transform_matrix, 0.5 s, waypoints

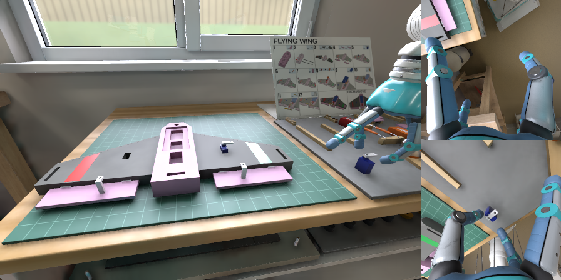R 280 -446 59, 2 8 -100, -95 31 0, 37, tips 0 -26 124, 96 0 108, 0 25 123, -96 0 109. L 402 255 196, 1 1 -100, -97 -23 -1, 122, tips 0 68 123, 93 0 111, 0 -68 123, -96 0 109. Base. Head -26 28. Camera 159 -41 232, 79 -40 -46, -45 -90 0
right matrix: -0.308 -0.951 0.021 0.280 -0.948 0.309 0.077 -0.446 -0.080 0.004 -0.997 0.059; gripper: 0.037; thumb: 0.000 -0.026 0.124; index: 0.096 0.000 0.108; middle: 0.000 0.025 0.123; ring: -0.096 0.000 0.109
left matrix: 0.230 -0.973 0.007 0.402 -0.973 -0.230 0.006 0.255 -0.004 -0.008 -1.000 0.196; gripper: 0.122; thumb: 0.000 0.068 0.123; index: 0.093 0.000 0.111; middle: 0.000 -0.068 0.123; ring: -0.096 0.000 0.109
base: 0.000 0.000 0.000
head: -0.462 0.481

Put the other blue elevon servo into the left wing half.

right matrix: -0.310 -0.950 0.022 0.280 -0.947 0.311 0.076 -0.445 -0.079 0.003 -0.997 0.037
left matrix: 0.230 -0.973 0.007 0.401 -0.973 -0.230 0.006 0.255 -0.004 -0.008 -1.000 0.196; gripper: 0.121; index: 0.096 0.000 0.108; middle: 0.000 -0.067 0.123
